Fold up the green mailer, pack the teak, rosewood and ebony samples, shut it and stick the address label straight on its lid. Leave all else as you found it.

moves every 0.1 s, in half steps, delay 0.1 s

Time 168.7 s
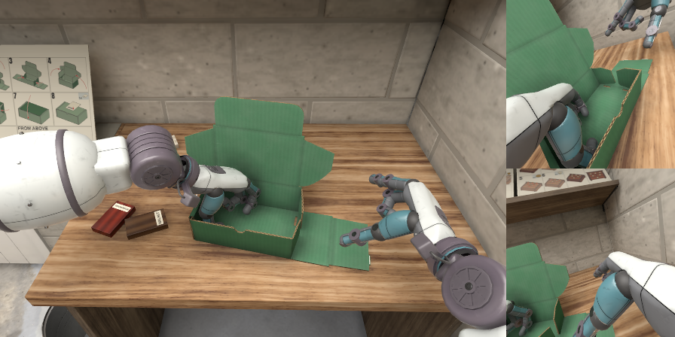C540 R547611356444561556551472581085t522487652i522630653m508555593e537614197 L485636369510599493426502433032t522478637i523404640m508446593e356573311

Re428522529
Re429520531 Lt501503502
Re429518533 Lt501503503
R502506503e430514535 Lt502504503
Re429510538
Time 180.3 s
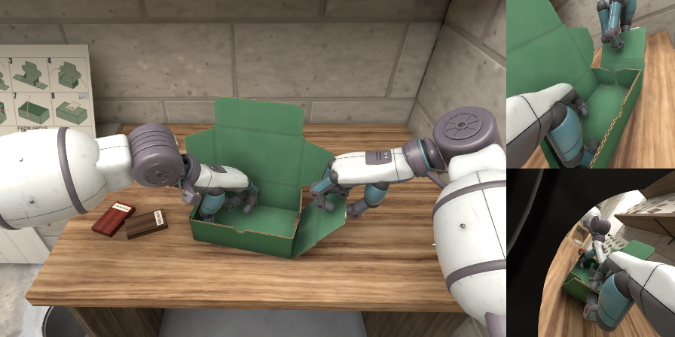C540 R531614359477597506405476522000t525545633i529567633m509557579e559589247 L485636369509599492426501433035t524480637i523404640m508446593e356572311

R441482519491500468500
R439488520491502470500t502514492i500495497 Lt498500500
R453494516493502478500 Lt498499500
Lt497499500
Rt502515491i501497498
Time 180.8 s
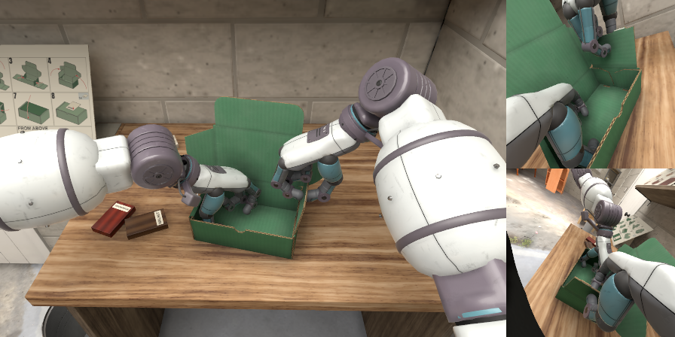C540 R518610362504600500403504523000t525545634i528565632m509558578e557586255 L485636369509599492426502433035t523480637i523403640m508446593e356573311

Lt498499500
Li498489504
R500502504498500501500t502514492i500497499
Rt501507496i500499499m500499500
R505504504500500504500t500499500i500499500m500500501 Li497490504
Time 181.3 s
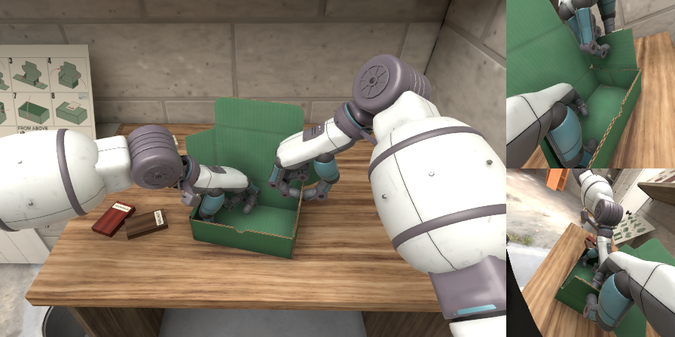C540 R518610362504600500403504522000t525546634i528565632m509557578e557585255 L485636369510599492426502433033t522478637i523403640m508446593e356573311

R508504502500502507500i500500499
R510506501499502506500t500500499
R508506502499500506500t500501500
R509506504500500504500t500501499i500501500
R509504504500502504500t500497500i500505501
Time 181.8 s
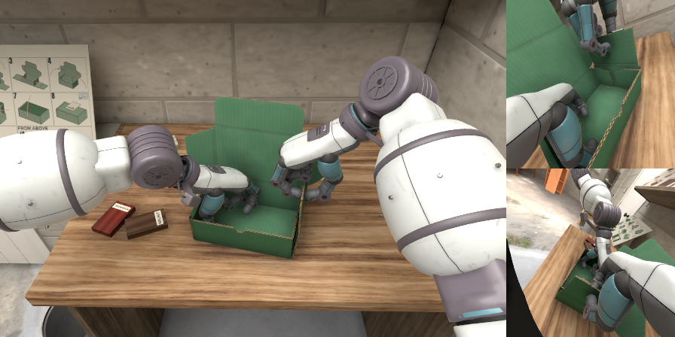C540 R519609361499600500403499523000t525544634i528565632m509557579e558586254 L486636369510599492426502433033t522478637i523404640m508446593e356573311

R508504502500502504500t500498499i499506501m500498504
R508504502502500506500t500497499m500498505
R509504504502500506500t500494499i499506501m500499506 Li497490505
Rt500492499i499508502m500502506
Rt500495500i499508502m500499509
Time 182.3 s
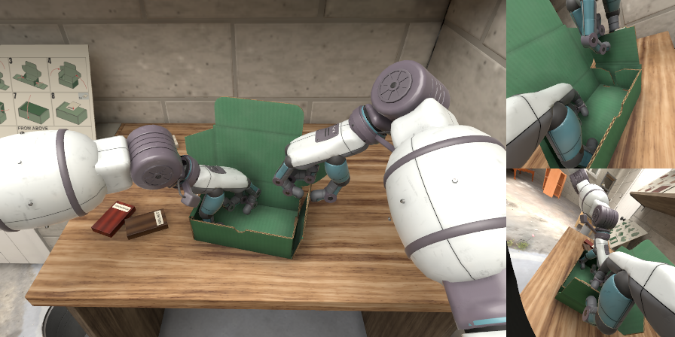C540 R521609361495600502403495523007t524538633i527574633m509556584e558587252 L486636369510599493426502433033t521478637i523404640m508446593e356573311

Rm500499507
Rm500498504
R502504503t500502500
Rt500500502i499502504
Rt501492510i497513513
Rt499475519i495531519m500500501
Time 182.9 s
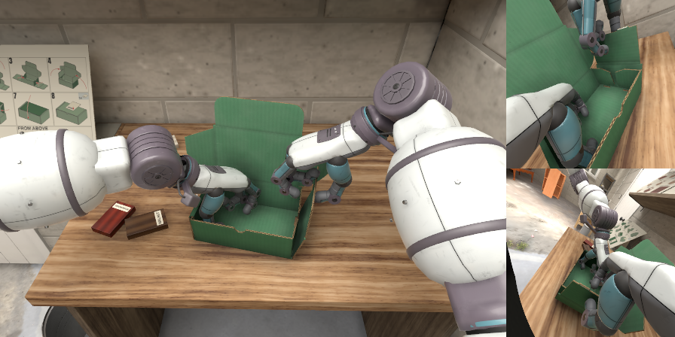C540 R521609361495600502403495524014t524534635i526582638m509554592e558587252 L486636369510599493426502433033t521478637i523404641m508446593e356573311

Rt492461516i497541512
Rt497467508i499533503
Rt499477500
hold
Rt501495499
